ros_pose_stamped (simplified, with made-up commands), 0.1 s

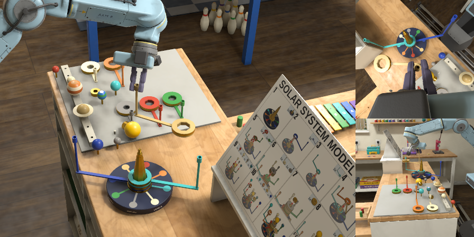R 619 -32 253, -34 -56 -76, -85 52 0, 12. Base. Camera 239 -1226 1236, 29 70 -66, 94 -35 4
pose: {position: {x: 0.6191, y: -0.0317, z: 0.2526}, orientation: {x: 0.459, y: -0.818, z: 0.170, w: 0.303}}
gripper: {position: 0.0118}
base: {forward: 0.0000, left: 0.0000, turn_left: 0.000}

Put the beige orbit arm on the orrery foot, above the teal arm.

pose: {position: {x: 0.5906, y: -0.0315, z: 0.2656}, orientation: {x: 0.356, y: -0.867, z: 0.132, w: 0.321}}
gripper: {position: 0.0001}
